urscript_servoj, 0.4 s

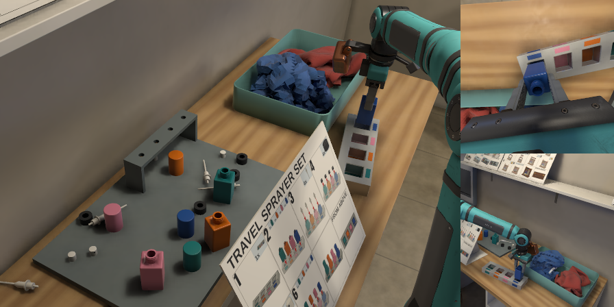R joints 50 8 96 0 75 -73, 496 -519 120, 0 0 -100, -38 92 0, 41. Base. Camera 78 595 824, 49 -61 -63, -75 -66 5
servoj([0.8735, 0.1480, 1.6789, -0.0014, 1.3122, -1.2664])
rq_move(159)
set_base([0.000, 0.000, 0.0000])

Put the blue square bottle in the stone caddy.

servoj([0.8731, 0.1505, 1.7024, -0.0014, 1.2877, -1.2747])
rq_move(170)
set_base([0.000, 0.000, -0.0001])
